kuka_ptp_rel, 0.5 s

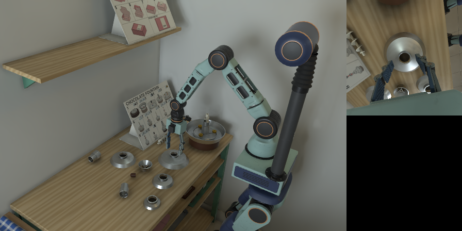R joints -6 40 -3 112 4 28 95, 482 23 858, 1 0 -100, -99 10 -1, 74. Torso joints 400. Base. Camera -223 1291 1897, 43 -75 -50, -85 -53 6

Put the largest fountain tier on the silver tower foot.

PTP_REL {A1 0.17, A2 3.15, A3 0.23, A4 -0.26, A5 0.42, A6 -2.90, A7 -0.36}
